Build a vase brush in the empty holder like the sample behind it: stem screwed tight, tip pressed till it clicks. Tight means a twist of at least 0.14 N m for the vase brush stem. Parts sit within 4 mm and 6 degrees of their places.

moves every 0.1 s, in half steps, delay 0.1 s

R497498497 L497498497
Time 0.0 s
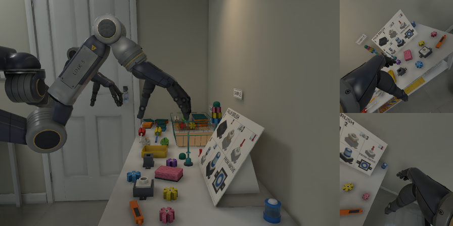C509 R494524406502600505600498493096t515488623i521606624m504606625r487607622l472604602e418533404 L431530509500600500401500511096t515512623i521394624m504394625r487393622l472396602e368543533

B500502500
B500507501
B500514502
B499521504
B499528505
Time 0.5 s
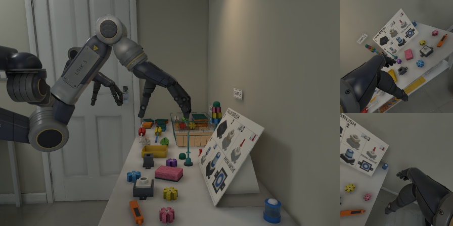C509 R494524410502600506600498493096t515488623i521606624m504606625r487607622l472604602e419533407 L431530513500600500401500511096t515512623i521394624m504394625r487393622l472396602e368543536

B499534505
B498540506
B498545507
B498549507
B498553508
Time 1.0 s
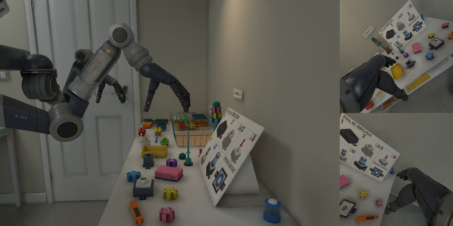C509 R496524435502600505600498496096t515488623i521606624m504606625r487607622l472604602e420533429 L430530537500600500400500508096t515512623i521394624m504394625r487393622l472396602e366543557

B498556509
B498559509
B498561510
B498562510
B498562510
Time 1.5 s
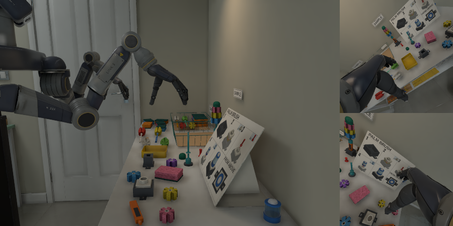C509 R497524469502600505600498499096t515488623i521606624m504606625r487607622l472604602e422533463 L428530569500600500400500505096t515512623i521394624m504394625r487393622l472396602e364543589

B497561509
B497560509
B498558509
B498554509
B498550508
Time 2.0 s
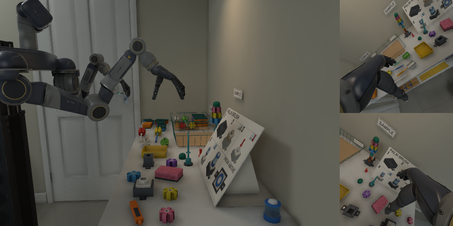C509 R497524512502600505600498503096t515488623i521606624m504606625r487607622l472604602e422533499 L424530609500600499400500501096t515512623i521394624m504394625r487393622l472396602e360543623

B498547507
B499542507
B499536506
B499530505
B499524503
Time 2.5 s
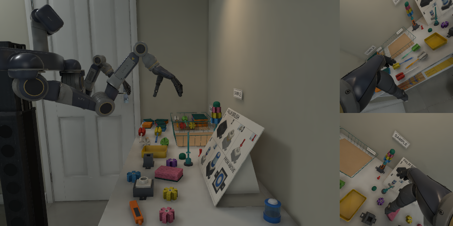C509 R497524540502600505600498505096t515488623i521606624m504606625r487607622l472604602e422533526 L421530635500600499400500499096t515512623i521394624m504394625r487393622l472396602e356543649

B499517502
L498498496 B500510502
hold
hold
hold
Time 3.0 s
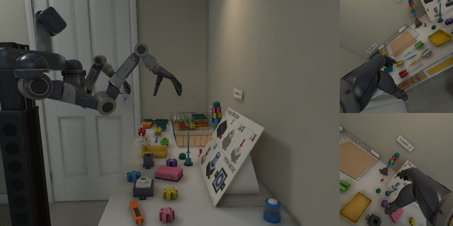C509 R496524547501600505600498506096t515488623i521606624m504606625r487607622l472604602e422533535 L420530641500600499400500498096t515512623i521394624m504394625r487393622l472396602e354543657

hold
hold
R497498500
Rr500498500
Ri501500500m501500500r500475500l501490505
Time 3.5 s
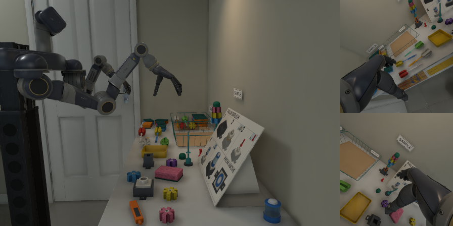C509 R496524547502600505600498506096t515488623i521606624m504606625r487607622l472604602e422533535 L420530641500600499400500498096t515512623i521394624m504394625r487393622l472396602e354543657

Ri502500500m502500500r501445484l504460505
Rr502440459l507438484
Ri502500500r503460446l506447457
Rr501486461l503474455
Rr501498483l500497472
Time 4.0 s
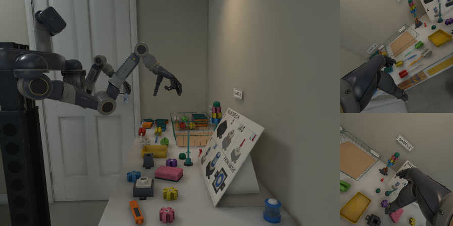C509 R496524547502600505600498506096t515488623i523605624m506606625r490540576l479538578e422533535 L420530641500600500400500498096t515512623i521394624m504394625r487393622l472396602e354543657

Rr500500495l500500493
R498502493t500505501i500492501m500495500l501501496
R494510476t500512501i500485501m500488500l501500498
R489518457500498500500i500486501m500488500
R486528439502496501500t500513500i500489500m500488500
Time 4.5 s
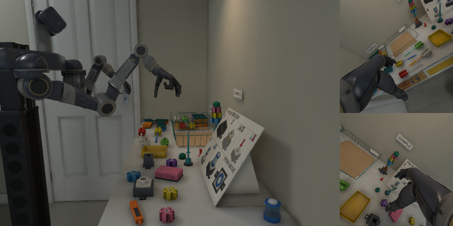C509 R496526543502600505600498506085t515496624i524594626m506598625r490540566l479539560e422534534 L420530641500600499400500498096t515512623i521394624m504394625r487393622l472396602e354543657

R485534425502494501500t500513500i500489500m500488500
R482542409502494501500t500514500i500489500m500488500
R479548398502494501500t500512500i500495500m500488500
R477550394502494501500t500505500i500495500m500495500
R477550394502494501500t500503500m501495500e499538460
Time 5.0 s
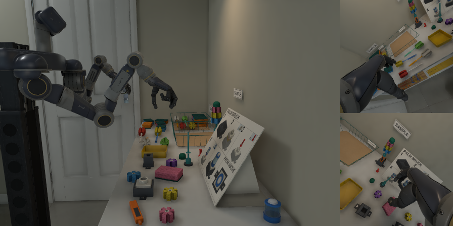C509 R491537520500600507599499512051t515514624i524580626m506580625r490540566l479539560e422546526 L420530641500600500400500498096t515512623i521394624m504394625r487393622l472396602e354543657

R477550394502494501500t500503500i500496500l500500499e499534460
R478550395502494501500t501516498i499491499m500492498r500501498l500500498e502530457
R478550395502494501500t500504500i500497500m500497500r500501500l500500499
R478550393500494500500t500497500i500502500m500501500r500500501
R478550393500494500500r500500501l500500501
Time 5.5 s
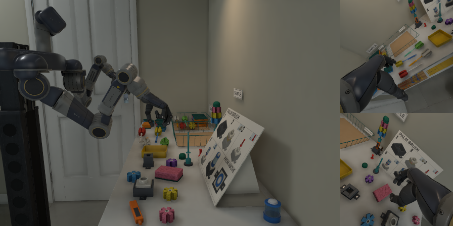C509 R486551491499600508598499518034t516524624i523573625m506574625r490541565l479539559e422555514 L420530641500600499400500498096t515512623i521394624m504394625r487393622l472396602e354543657

R477550394502494501500
R478550395502494501500
R478550395502494501500e507508448
R477550394502494501500
R478550395503494500500
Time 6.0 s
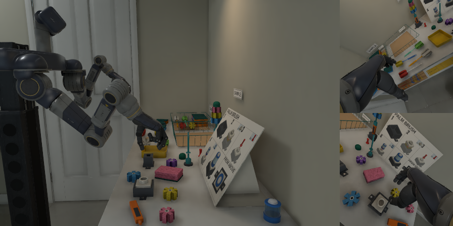C509 R481564465498600509597500523046t515516624i524577626m507577625r490540566l478539560e423560499 L420530641500600500400500498096t515512623i521394624m504394625r487393622l472396602e354543657

R478550395501494498500
R478550395500494500500
R477550394502494501500
R477550400500494500500e503488434
R482552416500494500500
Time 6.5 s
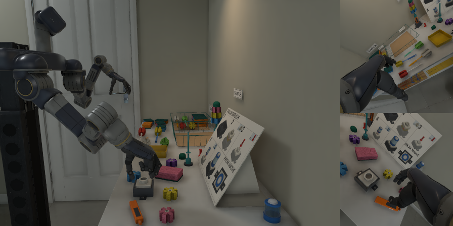C509 R475580433496599511595500530046t515516624i524577626m507577625r490540566l478539560e424560480 L420530641500600499400500498096t515512623i521394624m504394625r487393622l472396602e354543657

R486552439500496500500
R490544465
R495532488
R496516499
hold
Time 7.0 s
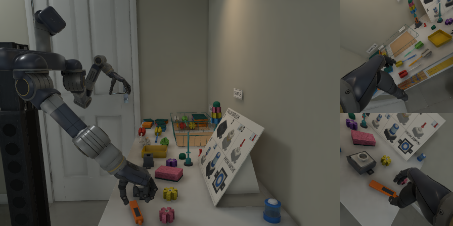C509 R472592421496599512595500532046t515516624i524577626m507577625r490540566l478539560e423560470 L420530641500600500400500498096t515512623i521394624m504394625r487393622l472396602e354543657

hold
R500498500
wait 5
R496498499
hold
hold
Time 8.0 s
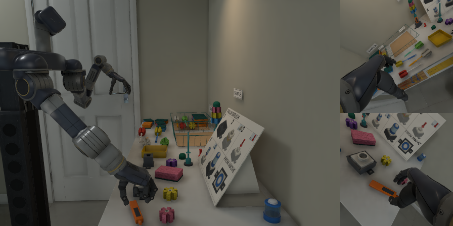C509 R472592421496599511595500532046t515516624i524577626m507577625r490540566l478539560e422560471 L420530641500600500400500498096t515512623i521394624m504394625r487393622l472396602e354543657

R498500499
R499512502
R497526503
R498540506
R498546506501500498500
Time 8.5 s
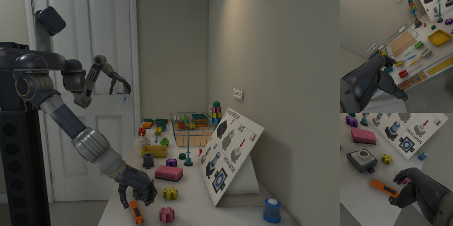C509 R472596422496599511595500532046t515516624i524577626m507577625r490540566l478539560e422562471 L420530641500600500400500498096t515512623i521394624m504394625r487393622l472396602e354543657

R496540505
R496528502
R497514500
hold
hold
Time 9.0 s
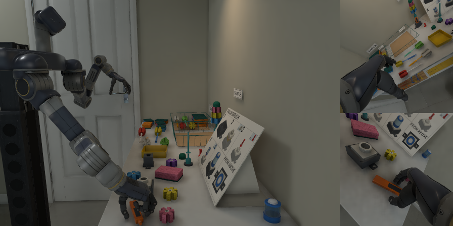C509 R472604423496599512595500532046t515516624i524577626m507577625r490540566l478539560e419564472 L420530641500600500400500498096t515512623i521394624m504394625r487393622l472396602e354543657

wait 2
R500500500t500506500i500495500m500495500
R500502503
Ri500495500
R498502499499500502500t500504500i500494500m500496500
R498502499t500503500i500495500m500496500
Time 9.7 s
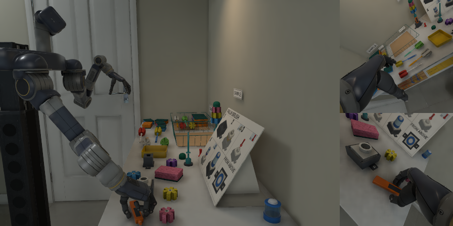C509 R472604423497599512595499532036t515521624i524572626m507573625r490540566l478539560e419565473 L420530641500600500400500498096t515512623i521394624m504394625r487393622l472396602e354543657

Rt500503501i500494500
Rt500503500i500494500m500496501
Rt500504500i500494500m500496501
Rt500505500i500494500m500496501
Ri500494500m500495500
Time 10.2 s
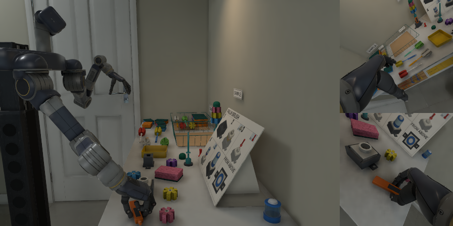C509 R472604423496599511595500532024t515526624i524563626m507567625r490540566l478539560e419565473 L420530641500600500400500498096t515512623i521394624m504394625r487393622l472396602e354543657

Rt500499500i500499500m500495500
Rm500495500
R497500500m500495500
R497484500500498500500t500507499i499495499m500499500
R496464505500498497500t501516496i499491497m499497498r500500498l501500498
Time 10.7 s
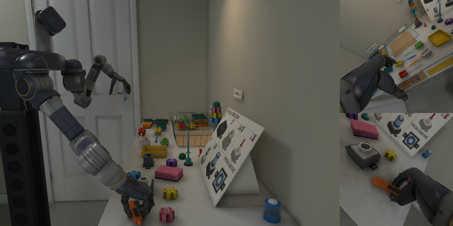C509 R472604423496599511595500532022t515524625i524562626m507561626r490540566l478539560e419565473 L420530641500600500400500498096t515512623i521394624m504394625r487393622l472396602e354543657

R498444521499494489500t501523493i498488496m499494496r500500497e510496516
R497434544500486482500t502523493i498488496m499491496l501500497
R495432571497476469500r500500497l501500497
R492436590494470461500t503521494r500500497
R492436600492468457500l500500498
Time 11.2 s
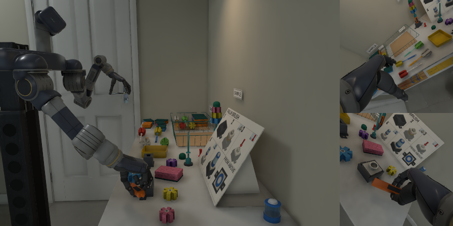C509 R472588435514599509588484545018t514528624i524561626m506562625r490540562l479539556e419566479 L420530641500600500400500498096t515512623i521394624m504394625r487393622l472396602e354543657

R492436606489468454500r500500497l500500498e464526564
R492440609485468453500
R492446611483466452500i498488496r500501497l500501498e427540546
R493454614480466452500e404544534
R493464617476468451500e387542525
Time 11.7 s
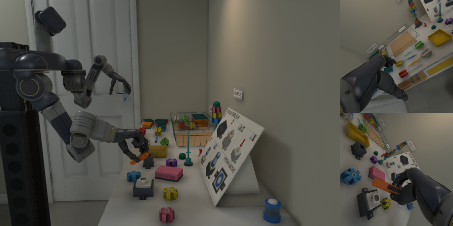C509 R471571465553585506556460573018t514528624i524561626m506562625r490541558l479540553e405575495 L420530641500600500400500498096t515512623i521394624m504394625r487393622l472396602e354543657

R493474620471470447500r500501498l500501499e361540503
R495486621469472447500
R496496617467476449500
R497506610467480452500t504521493r499501499l500501499
R497514610466482450500
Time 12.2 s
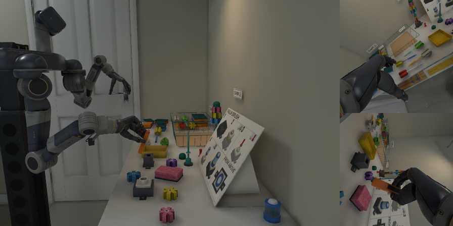C509 R471565498585553503516469594018t514528624i524561626m506562625r490542556l478541552e367584489 L420530641500600499400500498096t515512623i521394624m504394625r487393622l472396602e354543657

R496522617462486449500
R496530607463490453500
R496534588470494461500
R496536557479496475500
R495536527489498488500
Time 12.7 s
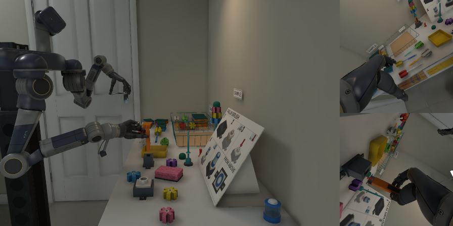C509 R471571526599516502499497600018t516528624i524561626m506562625r490542556l478542551e354581469 L420530641500600500400500498096t515512623i521394624m504394625r487393622l472396602e354543657

R498526509497500495500
hold
hold
Rt502521494i498487495r500501500
hold
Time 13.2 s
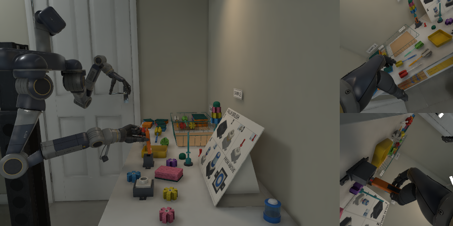C509 R471575528599512501499500600018t516528624i524561626m506562625r490542556l478542551e354580467 L420530641500600500400500498096t515512623i521394624m504394625r487393622l472396602e354543657

hold
R496500499500498506500
R494502500504496511500
R497504500504496511500
R498508499504498508500
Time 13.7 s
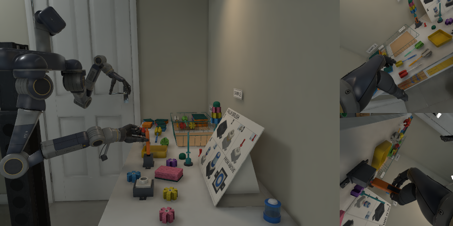C509 R470575529598517504497498600018t515527625i524560626m506562625r490543556l478542551e354580468 L420530641500600500400500498096t515512623i521394624m504394625r487393622l472396602e354543657

R498512499
R497514497
R497518497
R498524499
R498532499
